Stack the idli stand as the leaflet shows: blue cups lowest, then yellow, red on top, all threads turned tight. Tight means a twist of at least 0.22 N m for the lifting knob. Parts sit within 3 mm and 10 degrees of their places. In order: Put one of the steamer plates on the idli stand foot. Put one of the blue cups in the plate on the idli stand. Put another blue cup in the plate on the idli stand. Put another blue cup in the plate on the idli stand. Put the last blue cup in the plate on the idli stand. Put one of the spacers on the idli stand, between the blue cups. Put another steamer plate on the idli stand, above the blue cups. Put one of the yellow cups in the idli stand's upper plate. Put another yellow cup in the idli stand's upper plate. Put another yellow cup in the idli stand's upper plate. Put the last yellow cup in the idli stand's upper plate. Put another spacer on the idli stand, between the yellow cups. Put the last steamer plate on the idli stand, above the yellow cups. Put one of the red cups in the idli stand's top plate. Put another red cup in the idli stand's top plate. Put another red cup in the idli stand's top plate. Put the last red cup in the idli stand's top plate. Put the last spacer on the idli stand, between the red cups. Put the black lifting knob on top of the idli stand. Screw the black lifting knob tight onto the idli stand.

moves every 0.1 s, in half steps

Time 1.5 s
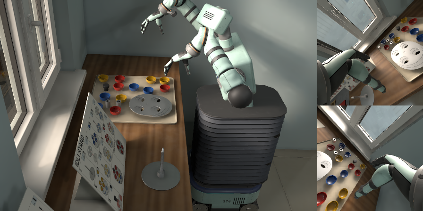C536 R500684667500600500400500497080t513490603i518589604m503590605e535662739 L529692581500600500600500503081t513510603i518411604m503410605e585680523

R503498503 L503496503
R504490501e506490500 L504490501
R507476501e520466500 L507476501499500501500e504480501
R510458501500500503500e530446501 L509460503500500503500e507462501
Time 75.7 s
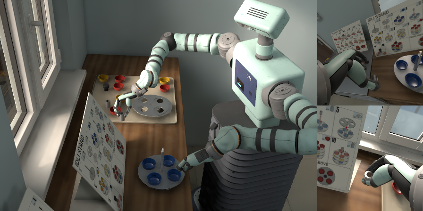C536 R471739564490586450401498516016t513524604i517551605m504554605e522689653 L535718465480593531587502550027t514488590i513434591m505464562e632657439

R574468430503476500500
R573468429501478499500
R570468426501478499500e483488455
R566466422503476500500e481484445
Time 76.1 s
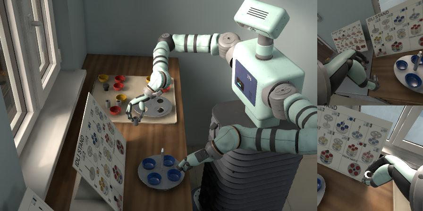C536 R486733550498587450400498501016t513524604i517551605m504554605e518687646 L535718465480593531587502550027t514488590i513434591m505464562e632657439

R560466419503476500500e483486441
R556464417503476500500e484486434
R553462418503478500500e487482431
R550462415501478499500
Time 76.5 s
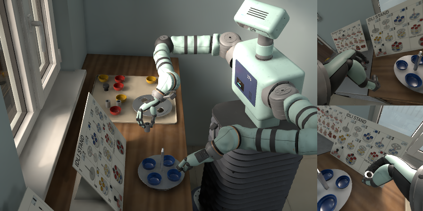C536 R500725529507588454402498482016t513524604i517551605m504554605e515683631 L535718465480593531586502550027t514488590i513434591m505464562e632657439

R549462413501478499500
R547462415503478500500
R547466415503478500500
R545476418500478500500
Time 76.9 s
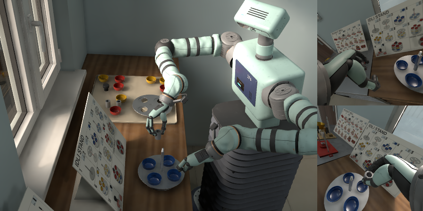C536 R511719510515589458406500465016t513524604i517551605m504554605e515680613 L535718465480593531586502550027t514488590i513434591m505464562e632657439

R535498439500482500500
R522516463500488500500
R510512484
R504502499
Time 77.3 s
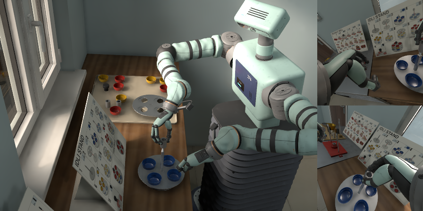C536 R515721502519590460409500459016t513524604i517551605m504554605e517681605 L535718465480593531587502550027t514488590i513434591m505464562e632657439

hold
hold
hold
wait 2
R501498504
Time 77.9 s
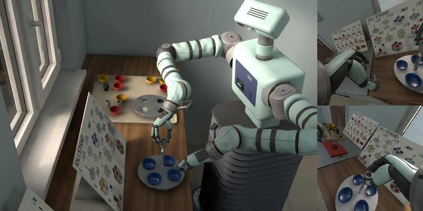C536 R515721503518589459409500459016t513524604i517551605m504554605e517681605 L535718465480593531586502550027t514488590i513434591m505464562e632657439

R500498506
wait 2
R503496503
hold
R503500500499500501500
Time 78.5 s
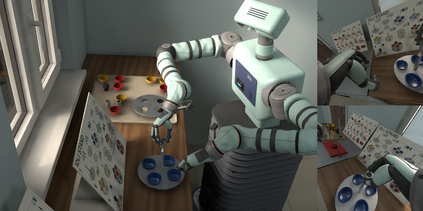C536 R515721503518589459409500459016t513524604i517551605m504554605e517682605 L535718465480593531587502550027t514488590i513434591m505464562e632657439

R503506497494500503500
R503514497494500503500
R501522499e501514499
R501526501
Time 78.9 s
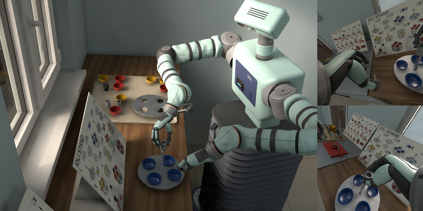C536 R515725502517589457409497459016t513524604i517551605m504554605e518684605 L535718465480593531587502550027t514488590i513434591m505464562e632657439

R501528504
R501538504
R501552501i500496499m499495498
R501562501
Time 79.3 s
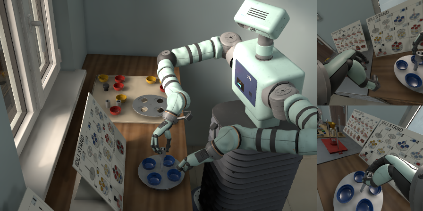C536 R515734502517589457409498459016t513524604i517551605m504554605e518691605 L535718465480593531587502550027t514488590i513434591m505464562e632657439

R503568503
R501566504e513540498
R503556503e511532497
R503542503e508526497
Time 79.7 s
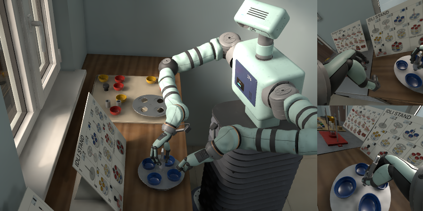C536 R515748502517589457409498459016t513524604i518552605m502554605e521699604 L535718465480593531587502550027t514488590i513434591m505464562e632657439

R501528504e507520499
R500514503t500505499i500497499m500498499e506510497
R501504501t500499500i500499500m500499500
R501500501i500501500m500501500
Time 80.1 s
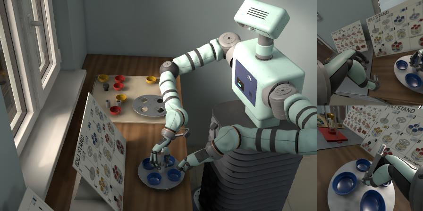C536 R515754502517589457409497459017t513523604i518552605m502554605e522702604 L535718465480593531587502550027t514488590i513434591m505464562e632657439

Rt500498500i500502500m500502500
Rt500498500i500503500m500503500
Rt500498500i500503500m500503500
R503484503t500494500i500508500m500506500
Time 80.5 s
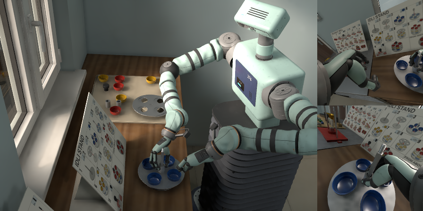C536 R515754502517589457409497459023t513521605i518555605m502557606e522702604 L535718465480593531587502550027t514488590i513434591m505464562e632657439

R503464503t500496500m501505500
R496454518i500506500
R486456545
R479460561
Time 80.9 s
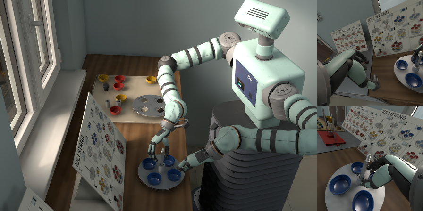C536 R513745508517589457409497459032t513517605i518562605m503562606e519698609 L535718465480593531587502550027t514488590i513434591m505464562e632657439

R478464562e484470560
R483474548e489474543
R495488523e495488520
R500496506
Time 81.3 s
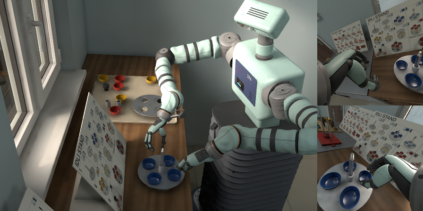C536 R510741515517588457409497459032t513517605i518562605m503562606e517693618 L535718465480593531586502550027t514488590i513434591m505464562e632657439

hold
hold
Rt500499500i500502500
Rt500493501i499508501m500492496
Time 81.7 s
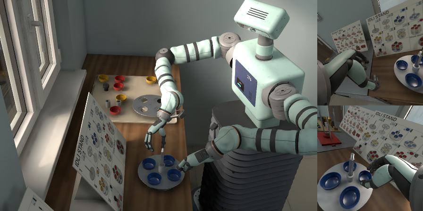C536 R510741515517589457409497459033t513517605i518563605m503562605e517693618 L535718465480593531587502550027t514488590i513434591m505464562e632657439

Rt500484501i497518501m501479481
Rt500477500i496521500m502477468
R501496501t500478498i496519498m502483464
Ri497511497m501494475
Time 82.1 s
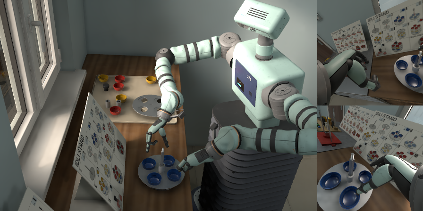C536 R510741515517589457409497459055t513494604i514586605m505537571e517693618 L535718465480593531587502550027t514488590i513434591m505464562e632657439

Rm500498490
Rm500499495
Rm500500497
hold
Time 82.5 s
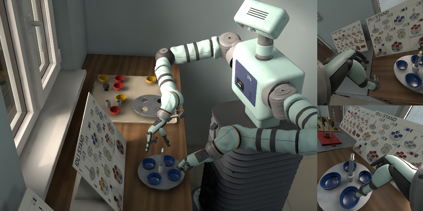C536 R510741515517589457409497459059t513489603i513586605m505537563e517693618 L535718465480593531587502550027t514488590i513434591m505464562e632657439

Rm500500499
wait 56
R500492520500502500500t500508501i500495500 L496494527500504500500
R499488538500506500500t500512497i500489493 L489492557500508500500
R499492558501508501500t500515491i500488491 L484500582497508500500e441512495
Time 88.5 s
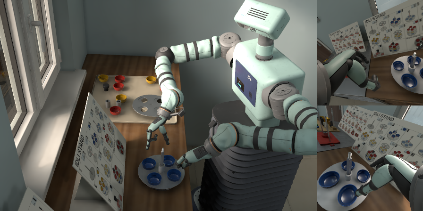C536 R509740519516589457408497461050t513496604i512581606m505536562e516693622 L534717471481593531588502548027t514488590i513434591m505464562e628658438

R499498572503506500500t500513488i500492489 L481512596497508500500e421518498
R496502581503506500500t500510489i500493489 L478518602500508500500
R495508582503506500500t500502499i500499499 L477520603500510500500
R496506581503508500500t500507499i501492498m500500498 L480518603500512500500
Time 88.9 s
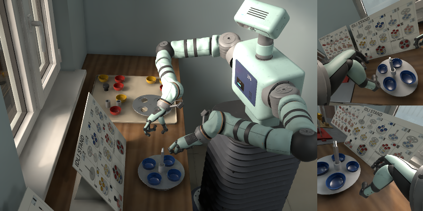C536 R508741536513589457406497465030t513509593i513569593m505536562e517692636 L528722492484594531591502542027t514488590i513434591m505464562e610663438

R498508582503508500500t500502498i500498498m501500500e515490568 L480520603500510500500
R498508582503508500500t500501496m500500501e518486568 L480520603500510500500
R498506582503508500500t500500497i500500498m500500501 L480518603500510500500
R498506582503508500500t500502499i501495498m500500499 L480520603500512503500
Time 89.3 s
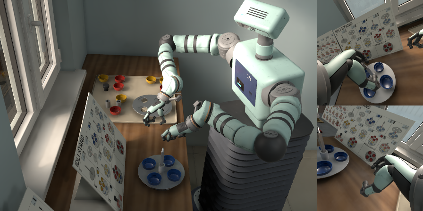C536 R507743553510590458404498472027t513511591i513567592m505536563e521690652 L523727514487594532594501534027t514488590i513434591m505464562e588671445

R496508581503508500500t500501500i500499500m500500499 L480520601500512503500e413530557
R498508579504508499500m500501500 L480520601500510500500
R498506579504508499500m500500501 L480520601500510500500
R496506581504508501500 L480520601500510500500
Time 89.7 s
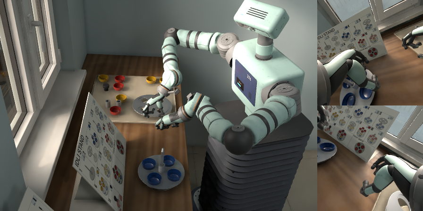C536 R505745569508591459403498477026t513513591i513565591m505537562e528687667 L518731534489594533596502527027t514488590i513434591m505464562e569678459

R496508581504508501500i500501500e539474552 L480518601500510500500
R498508579503510500500e539470549 L480518601501510501500
R498506579503510500500 L481520599501510501500
R499506578503508500500 L481522599501510501500e461522588
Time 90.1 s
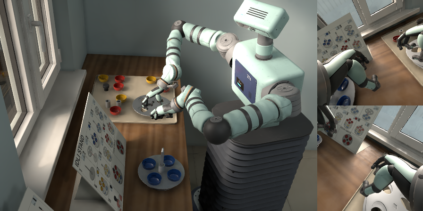C536 R504747589504592461401498484026t513512591i513566592m505537563e538681678 L512737559492594533598501519027t514488590i513434591m505464562e556684477

R498506579503508500500 L480520598500512503500
R498508579503508500500 L480518598500512503500
R498508579504508501500 L480520598500510500500
R498506579504508501500 L478520596500510500500
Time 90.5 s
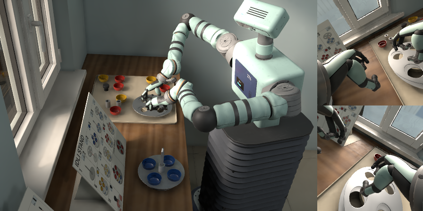C536 R502750607502593462400498490026t513512591i513566592m505537563e548674687 L507742582495594533599502511027t514488590i513434591m505464562e550688498

R498508576503508500500 L478520596501510501500e494518595
R498508574503506500500 L478526594503510503500e502520595
R499510569503506500500 L481534585501508501500e511526592
R499512555503506500500 L488540558501506501500e515528568
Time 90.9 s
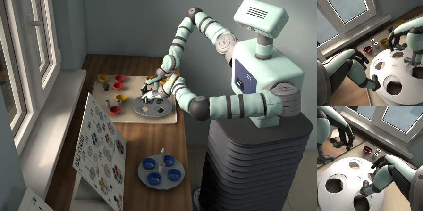C536 R501752624500593464400498496026t513512591i513566592m505537563e556668691 L502749603498594533600501503027t514488590i513434591m505464562e550692519

R500512537503506500500 L493538530
R502506516 L497522509
L499506499501500501500
hold
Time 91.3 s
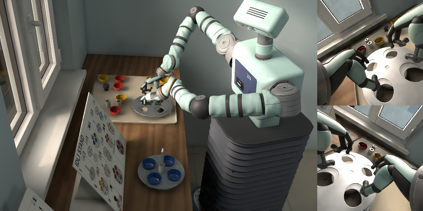C536 R501754629499594465400498498026t513512591i513566592m505537563e558668692 L501755607498594534600502502027t514488590i513434591m505464562e551696525

hold
hold
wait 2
R503496494 L503498494
hold
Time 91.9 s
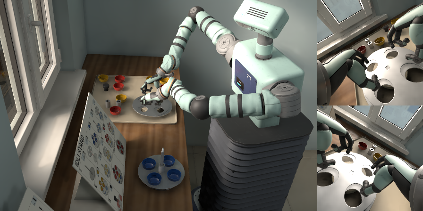C536 R501754629499594465400498498026t513512591i513566592m505537563e558668692 L501755607497594534600502502027t514488590i513434591m505464562e551696524

hold
L503496497
hold
hold
Re503508503
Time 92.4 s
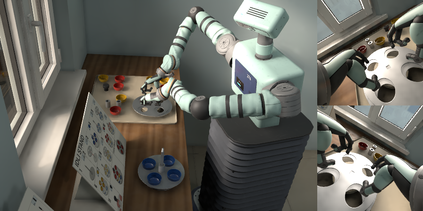C536 R501754628499594465400498498026t513512591i513566592m505537563e557668692 L501755607497594534600502502027t514488590i513434591m505464562e551696524

Re510520507
Re510522507
Re514526508
Re518534510
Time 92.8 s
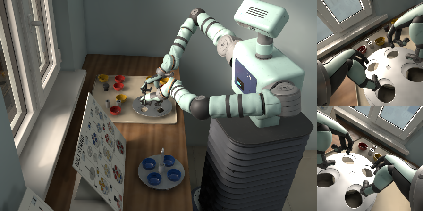C536 R501754628499594465400498498026t513512591i513566592m505537563e560672694 L501755607497594534600502502027t514488590i513434591m505464562e551696524

Re518534510
Re521536513
Re527550512
Re530562510
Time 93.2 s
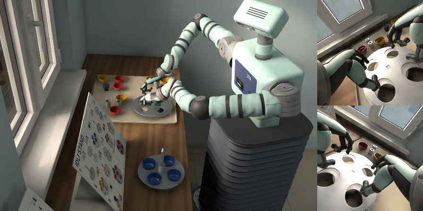C536 R501754628499594465400498498026t513512591i513566592m505537563e565680696 L501755607498594534600502502027t514488590i513434591m505464562e551696524

Re535574507
Re542588502
Re545600494
Re545608483
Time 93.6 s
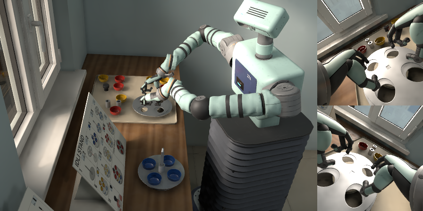C536 R501754628499594465400498498026t513512591i513566592m505537563e574698697 L501755607498594534600502502027t514488590i513434591m505464562e551696524

Re544612470
Re532590467
hold
hold
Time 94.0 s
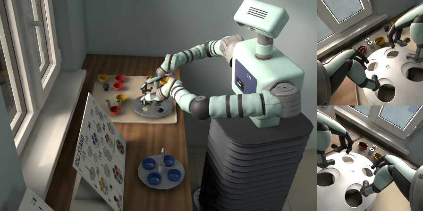C536 R501754628499594465400498498026t513512591i513566592m505537563e582715692 L501755607497594534600502502027t514488590i513434591m505464562e551696524

hold
R503514497501502501500 L504514499
R504530499 L506528500500502500500
R504530499 L506526500
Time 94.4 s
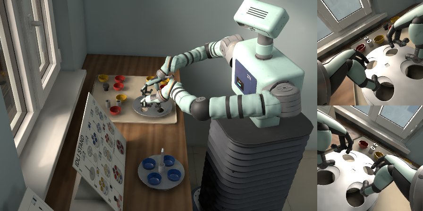C536 R501758628498594466400498499026t513512591i513566592m505537563e583718691 L501758607498594534600502501027t514488590i513434591m505464562e552698524

R504520499 L504520499
R503516497 L503516497
R501514499 L504512499
L504506499
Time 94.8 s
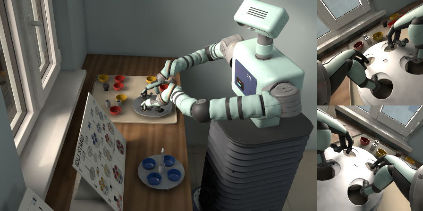C536 R501762628498594465400498499026t513512591i513566592m505537563e584720690 L502763607498594534600502501027t514488590i513434591m505464562e553701525

R503502500 Lt501500500
hold
Rt499502500i500497500 Lt499499500i500503500
R501502499t500505500i501495500 Lt499497500i500505500
hold
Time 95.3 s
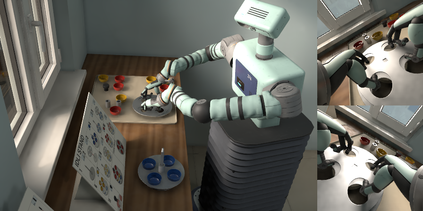C536 R501763628498594466400498499024t514514590i513564592m505537563e584720690 L502763607498594534600502501024t514487590i513436591m505464562e553701525

Rt500504500i501495500 Lt500496500i501505500
Ri500495500 Li501505500
Ri500495500 Li501505500
Rt499502501i500495500 Lt500497501i499500500
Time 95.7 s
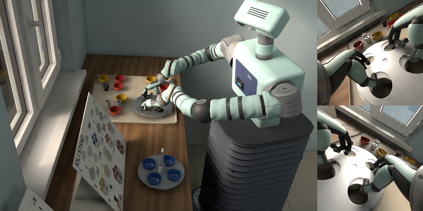C536 R501763628498594466400498499018t515516590i514558592m505537563e583720690 L502763607498594534600502501019t515483590i514441592m505464562e553701525

Rt499499501i500499500 Lt499497501i499499500
Rt499502500i500497499m500500499 Lt499500500i500501499
Rt499504499i501495498m500500497 Lt500498500i501505499m500500499
Rt499503499i501496498 Lt500497499i501506498m500500497
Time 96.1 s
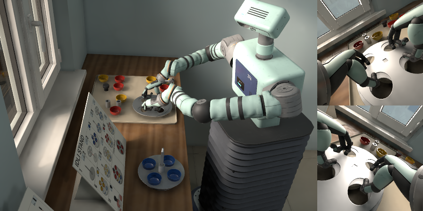C536 R501763628498594466400498499017t515517590i514558592m505537561e583720690 L502763607498594534600502501018t515483590i514442591m505464562e553701525

Rt499503499i501495498m500500497
Rt499503499m500500497 Lt499496499i501506498m500500497
R499494499 L500494500m500500497
R500488500 L500488500
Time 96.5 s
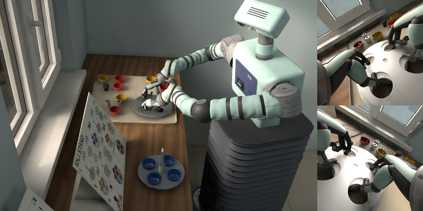C536 R501762628498594466400498499017t514518591i514558592m505537558e583720690 L502762607498594534600502501017t514482591i514441592m505464558e553701525

R501480499t499502499m500500497 L501478499t499497499m500500497
R503472497t499500499i500497499 L504470499t499499499i500504499
R506468497 L504470499m500499499e494480497
R504472499m500501500 L504472499
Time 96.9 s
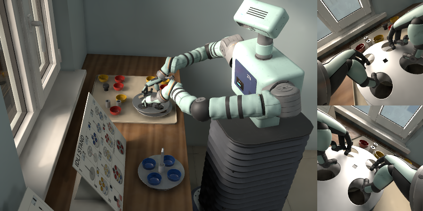C536 R501757628498594466400498499017t514517591i514558592m505537555e583718691 L502757607498594534600502501018t514482591i514442592m505463555e552698524

R501482499t500501499m500500501 L501482499m500500501
L501492499
Rt500502499i500497498 Lt500497499
Rt500503499i500496498 Li501505498m500500499
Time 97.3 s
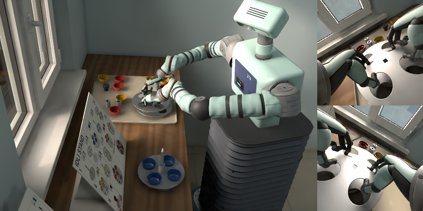C536 R501756628498594466400498499017t514517591i514558592m505537556e582717692 L501756607498594534600502501017t514482591i514442592m505463556e552697524

Ri501496498m500501499 Lt500496498
Rt501503499i501495498m500501498 Li501506498m500499498
Rm500500498
Rm500500498 Lm500499498
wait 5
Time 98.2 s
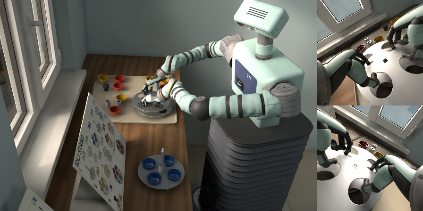C536 R501756628498594466400498499017t514518591i514558592m505537553e582716692 L501756607498594534600502501018t514482591i514441592m505462553e552697524

R503476483 L506476483500498500500
R505458463500498500500 L508458463
R508452435500496500500 L511452435500496500500
R509454411501496501500 L513454412501494499500e489472414
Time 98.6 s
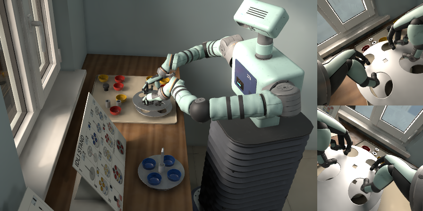C536 R502750621499594465400498497017t514518591i514558592m505537553e576716691 L503750599497594534600502503018t514482591i514441592m505462553e550694514

R509458400501494501500 L513460401501494499500e495470405
R509462397500494500500 L515464399500496500500e503472405
R509464400499494499500 L515466399499494499500e510474407
R509464400499492499500 L515466399499494499500e519472409
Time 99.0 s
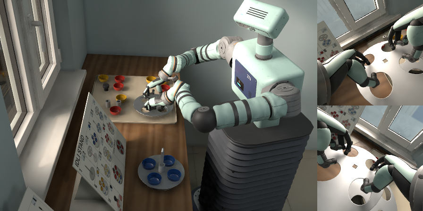C536 R504742599500594466400498494017t514518591i514558592m505537553e560722680 L506742577495594534600503508018t514482591i514441592m505462553e551687493

R510464398500492500500 L515466399499494499500e525472409
R512464397500492500500 L516466398499494499500e532470411
R512466397 L516466398500494500500e539470412
R509464397500494500500 L513464398500494500500e546468416
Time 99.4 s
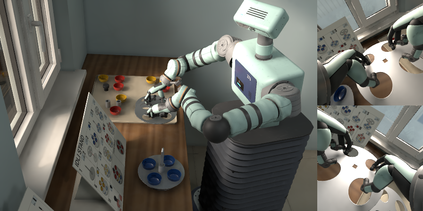C536 R506735576502594466401498489017t514518591i514558592m505537553e543725661 L509735555493594534599503512018t514482591i514441592m505462553e558681473

R510464398500492500500 L515466399500494497500e553468420
R510464398497492500500 L515466399500494497500e557466427
R510466398497494500500 L515464399499494499500
R510466401500494500500 L515464399500494500500
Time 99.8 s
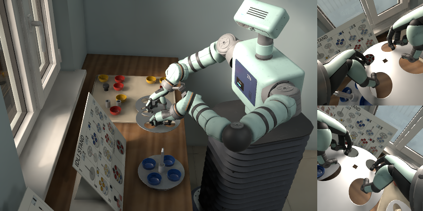C536 R508728554504594466401498483017t514518591i514558592m505537553e532723638 L512728533492594534599502517018t514482591i514441592m505462553e571674456

R510464401500494500500 L515466399500494500500
R510464401499494501500 L515466399499494499500
R510466401499494501500 L515466399499492499500
R509470402499492501500 L515470402500492500500
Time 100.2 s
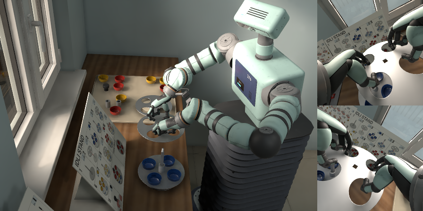C536 R510722531505594467402498479017t514518591i514558592m505537553e527717616 L515721511491594533598502522018t514482591i514441592m505462553e589667445

R508484412497492500500 L513484412500494500500
R508502426497494500500 L512500425499494499500
R504516450 L507516448
R503526472 L504526470
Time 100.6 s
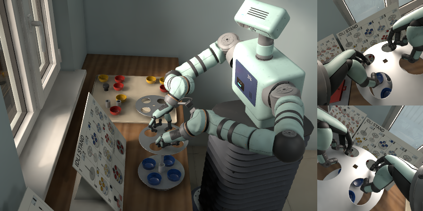C536 R512722514507594468403498474017t515518591i514558592m505537553e528714603 L518722494490594533597502525018t514482591i514441592m505462553e601666440

R500532489 L503532486e503514497
R501532499 L501532496e494514500
R501520501 L503518500e493510501
Le496504501
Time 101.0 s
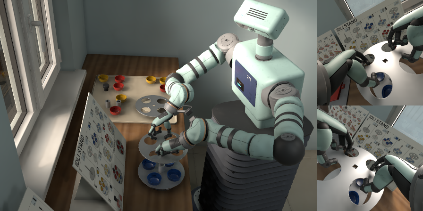C536 R512729512507594467403498474017t515518591i514558592m505537553e529717602 L518728492490594533597501526018t514482591i514441592m505462553e602668439

hold
L501496501
hold
hold
